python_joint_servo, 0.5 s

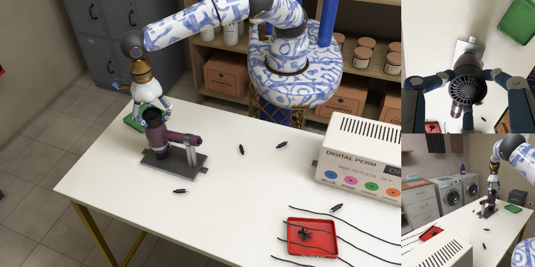R joints 22 50 -53 73 39 76 143, 409 -430 186, 0 0 -100, -80 60 0, 51, tips 0 -35 146, 29 17 146, -28 16 145. Torso joints 580. Base. Camera 1210 -166 935, -69 -11 -71, -7 99 -9
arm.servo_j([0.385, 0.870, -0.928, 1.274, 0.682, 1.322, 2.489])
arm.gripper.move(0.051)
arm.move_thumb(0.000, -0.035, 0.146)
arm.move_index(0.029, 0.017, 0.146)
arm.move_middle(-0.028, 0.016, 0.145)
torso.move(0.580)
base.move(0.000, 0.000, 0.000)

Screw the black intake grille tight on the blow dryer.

arm.servo_j([0.386, 0.868, -0.928, 1.274, 0.679, 1.322, 2.482])
arm.gripper.move(0.063)
arm.move_thumb(0.000, -0.041, 0.146)
arm.move_index(0.034, 0.019, 0.146)
arm.move_middle(-0.033, 0.019, 0.146)
